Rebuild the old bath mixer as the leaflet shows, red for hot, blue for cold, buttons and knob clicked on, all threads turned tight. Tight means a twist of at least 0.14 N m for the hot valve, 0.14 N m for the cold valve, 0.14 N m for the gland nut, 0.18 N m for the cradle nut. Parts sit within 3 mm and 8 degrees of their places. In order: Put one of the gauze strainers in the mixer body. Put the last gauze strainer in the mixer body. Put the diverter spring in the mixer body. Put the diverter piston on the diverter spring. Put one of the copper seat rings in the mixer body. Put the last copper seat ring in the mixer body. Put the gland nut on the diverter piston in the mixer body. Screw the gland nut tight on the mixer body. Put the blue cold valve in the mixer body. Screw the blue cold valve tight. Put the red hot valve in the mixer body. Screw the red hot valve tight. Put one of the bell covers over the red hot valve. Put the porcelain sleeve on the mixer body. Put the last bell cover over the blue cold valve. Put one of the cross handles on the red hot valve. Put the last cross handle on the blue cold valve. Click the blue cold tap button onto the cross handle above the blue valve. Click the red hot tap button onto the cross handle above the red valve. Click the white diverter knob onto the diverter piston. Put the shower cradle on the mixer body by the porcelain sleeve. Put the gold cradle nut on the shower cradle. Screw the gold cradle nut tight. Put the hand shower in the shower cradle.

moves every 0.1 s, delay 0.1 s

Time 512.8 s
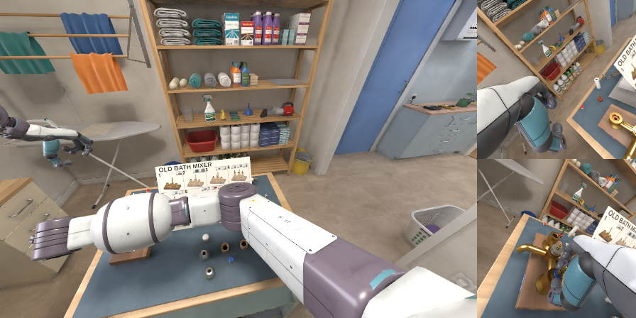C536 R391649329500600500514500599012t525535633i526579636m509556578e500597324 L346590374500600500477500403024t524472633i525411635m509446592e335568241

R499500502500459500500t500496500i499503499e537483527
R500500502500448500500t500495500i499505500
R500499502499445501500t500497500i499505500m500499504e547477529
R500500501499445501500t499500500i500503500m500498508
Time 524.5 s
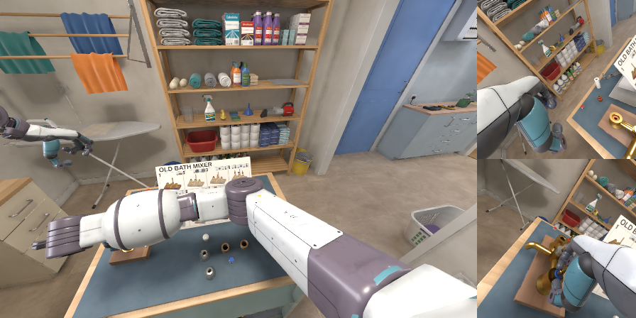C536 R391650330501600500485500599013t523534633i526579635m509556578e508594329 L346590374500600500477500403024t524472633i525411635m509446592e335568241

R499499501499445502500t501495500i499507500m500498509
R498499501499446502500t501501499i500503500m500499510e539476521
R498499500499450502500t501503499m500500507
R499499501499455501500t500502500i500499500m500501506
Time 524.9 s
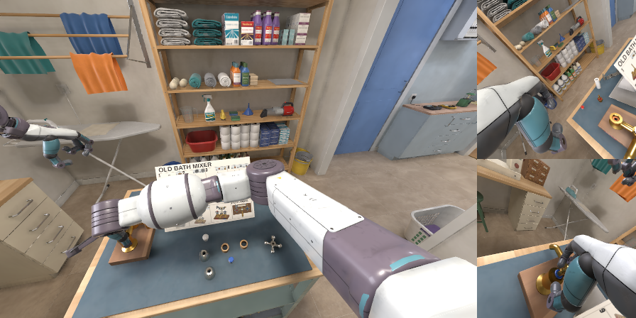C536 R390650330501600501421500562021t524528634i525586635m509554587e523584339 L346590374500600500477500403024t524472633i525411635m509446592e334568241

R498499501498461501500t500504500i500495500
R498499501498467502500t500507500i500492500
R499499500498478502500t500510500i501493500
R499499501499489501500t500501500i501495500e500494502
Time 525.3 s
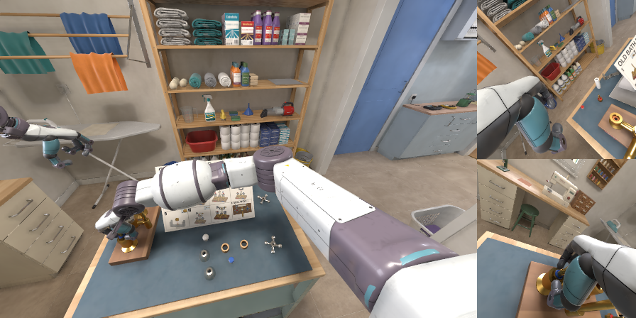C536 R390650330501600501401500510015t524533633i526582635m509555593e527576342 L346590374500600500477500403024t524472633i525411635m509446592e335568241

R499499501499506500500t500499499i500498499
R500500501499522500500t500504497i501493496m500500497
R501500501499533500500t501510495i502489494m500499496
R502500500499539500500t501512495i502488494
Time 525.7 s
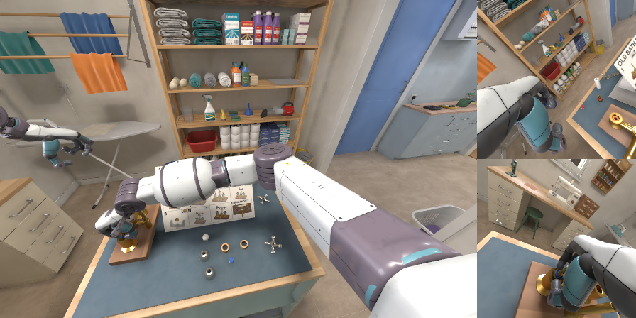C536 R390649330500600500401500514013t524534633i526579635m509555592e528576343 L346590374500600500477500403024t524472633i525411635m509446592e335568241

R502499500500545500500t501513495i502487495m500500496e486521489
R502499499501550500500t502513496m500500496
R502499499501553499500m500500496e466521482
R502500499501555499500m500500496
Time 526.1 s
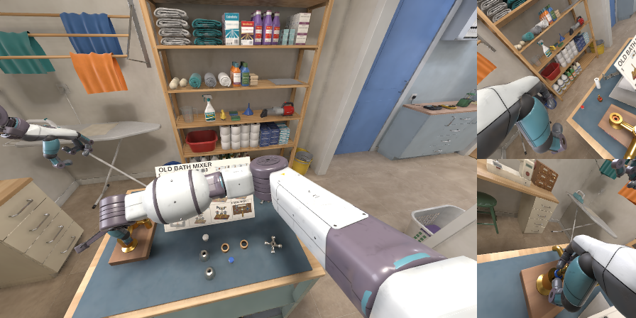C536 R390649330500600499427500568009t523536633i526576634m509554587e523585339 L346590374500600500477501403024t524472633i525411635m509446592e335568241

R502500499501557499500m500500496e451521473
R502500498501557499500
R501500498501542498500t502513494m500500496
R501501499501523498500
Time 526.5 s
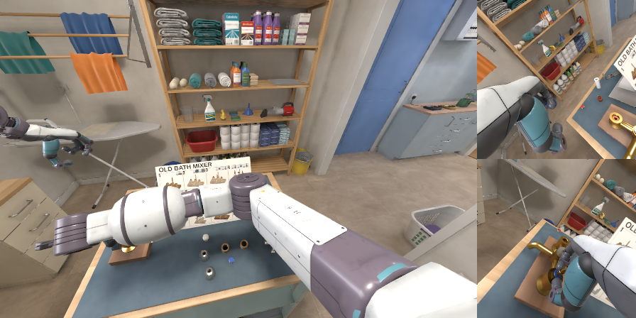C536 R391649329498600499496501600009t523536634i527576635m509554582e506594328 L346590374500600500477500403024t524472633i525411635m509446592e335568241

Ri502489495m500501497
R501500500501502499500t503512494m500502498
Rt503513494
hold
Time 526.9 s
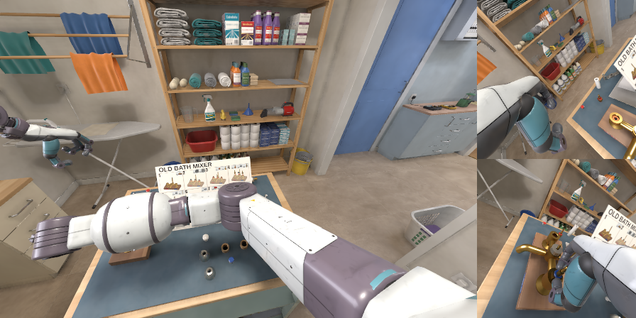C536 R391649329499600500516500599009t524536633i527576635m509555579e500597324 L346590374500600500477500403024t524472633i525411635m509446592e335568241

hold
R501501500500499500500t501508497i501492497
R500501500500498500500t500502499i500498499
R500501500500498500500t500499500i500501500e502496503
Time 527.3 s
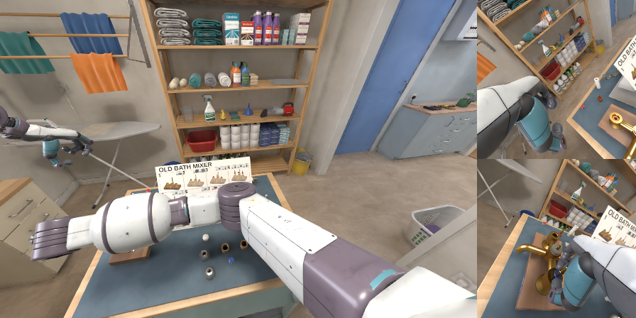C536 R391649329500600500516500599010t524536633i526576635m509556578e500597324 L346590374500600500477500403024t524472633i525411635m509446592e335568241

R500501500500494500500
R500501501500478500500t500498500
R499500502500460500500i500501500e536485524
R500500502500450501500t500495500i500503499e547494523
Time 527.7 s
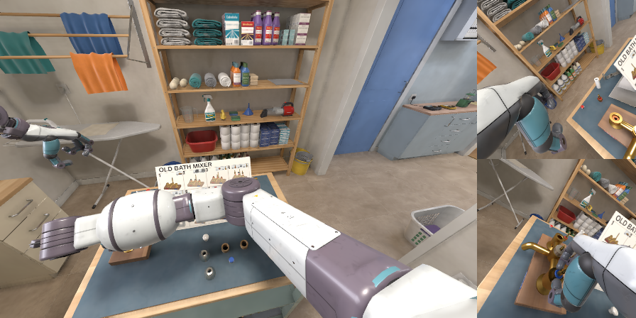C536 R391650330501600500495500600013t524534633i526578635m509556578e503595327 L346590374500600500477500403024t524472633i525411635m509446592e335568241

R500499501500448501500t500494500i499507500m500499505
R500500500499448501500i499507500m500499507
R498498501499448501500t500499500i499506501m500500507
R498499501499450502500t500503500i500501500m500500508
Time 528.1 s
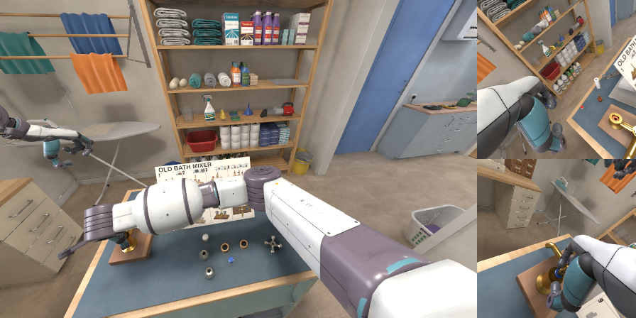C536 R391650330502600501430500572022t524528633i525585635m509555583e519590336 L346590374500600500477500403024t524472633i525411635m509446592e334569241

R498499501498454502500t500502500i500498500m500499509e521478514
R498499501498460502500t500504500i500494500
R498498501498467502500t500507500i501492500
R499499500499478501500t500510500i500495500
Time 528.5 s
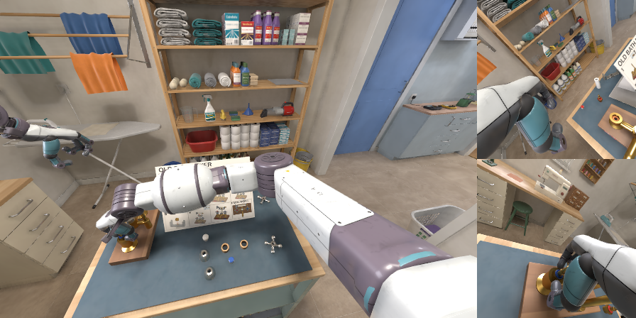C536 R390650330501600501402500519017t524532633i526583635m509554593e528581341 L346590374500600500477500403024t524472633i525411635m509446592e335568241

R499499501499489501500t500509500i500495500
Rt500501498i501496498m500500498
Rt501506495i502490495m500499496
R499500501499500500500t502511493i503486492
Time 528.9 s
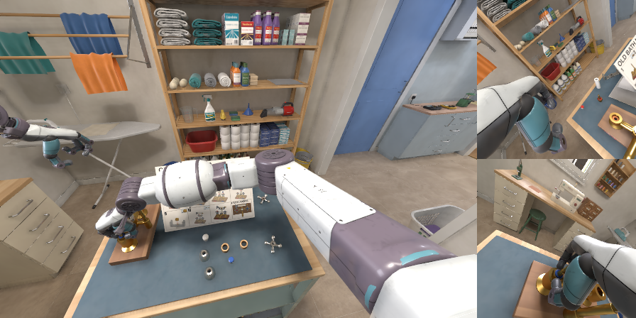C536 R390649330500600501400500504012t524535634i526580636m509554592e528579342 L346590374500600500477500403024t524472633i525411635m509446592e335568241

Rt501512495i502487494m500500496
Rt501514495i503485494m500500496
R500499500500507500500m500500496
R500499500500519500500m500500496
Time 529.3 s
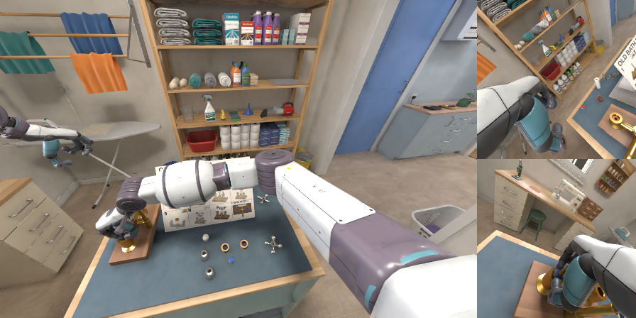C536 R390650330500600500400500504010t525535633i527578635m509554587e529579342 L346590374500600500477500403024t524472633i525411635m509446592e335568241

R501500500500531500500t501515494m500500496e499511496
R502500500500539500500
R502500500500545500500i501486493m500500496
R502500500500551500500e475524484
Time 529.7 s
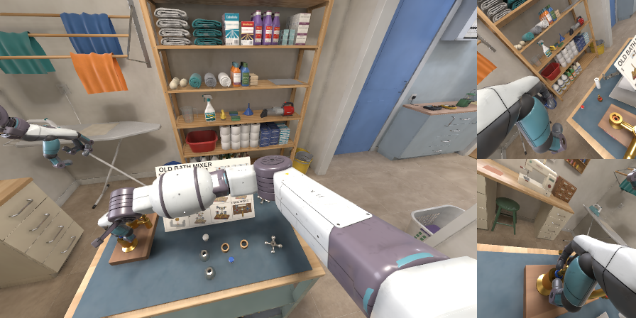C536 R390650330500600500412500548010t523536633i528577635m509554583e528584340 L346590374500600500477500403024t524472633i525411635m509446592e335568241

R502500500500555499500
R502500499501557499500t504514494m500502498e455521476
R502500498501557499500
R501500497501557498500e447518467
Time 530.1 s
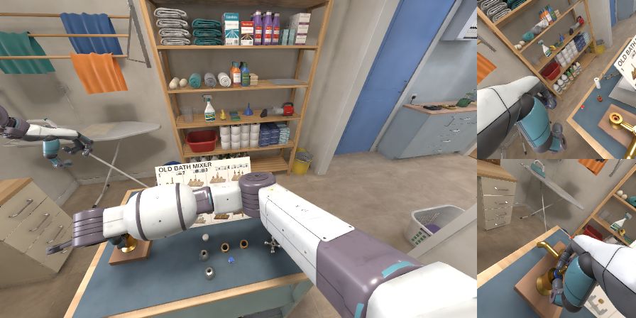C536 R391649330498600499469501595009t522536633i527576635m509555579e516594332 L346590374500600500477500403024t524472633i525411635m509446592e335568241

R501500497501548497500e452506473
R500500498501529497500e468494486
R501501498501512498500
R501500501500500500500
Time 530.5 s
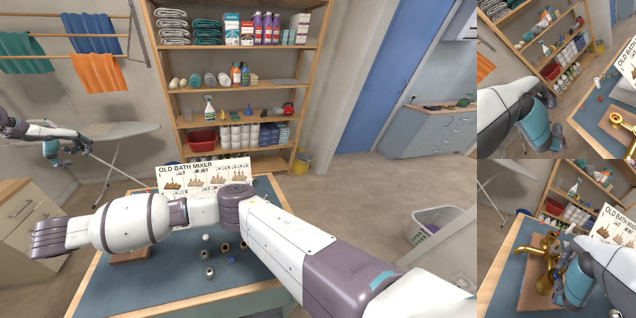C536 R392649329499600500523500597010t519537633i527577635m509556579e500598323 L346590374500600500477500403024t524472633i525411635m509446592e335568241

Rt508514494
hold
hold
hold
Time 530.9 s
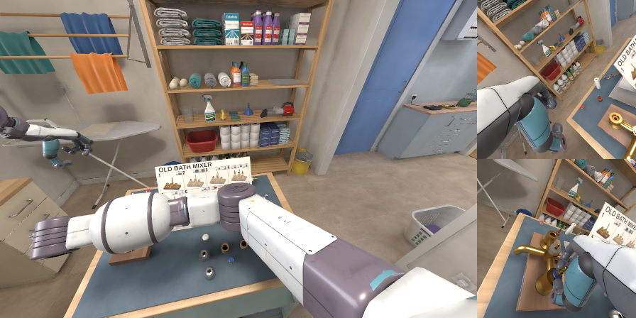C536 R392649329498600500521501598010t520536633i527577635m509556579e500597324 L346590374500600500477500403024t524472633i525411635m509446592e335568241

Rt508513495i502488494
R499500500500500500500t504507497i501494497
R499500500500498500500t499500500i500500501
R499500500500497500500t500499500i500501500
R499500500500497500500
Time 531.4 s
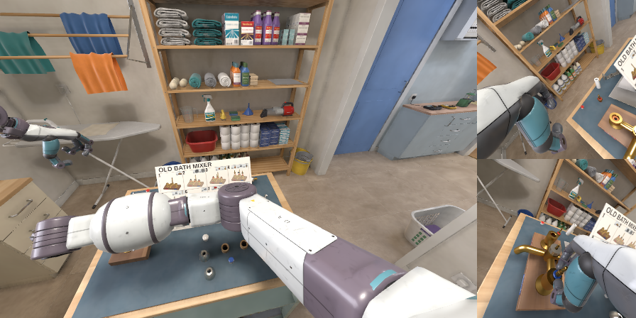C536 R392649329498600500519500598010t520536633i527577635m509556579e500597324 L346590374500600500477500403024t524472633i525411635m509446592e335568241

R500501500500498500500t501498500i500501500
R500501500500498500500t501498500i500502500
R500501500500498500500t501493501i499507499m500500501
Rt503494500i499507500m500499507
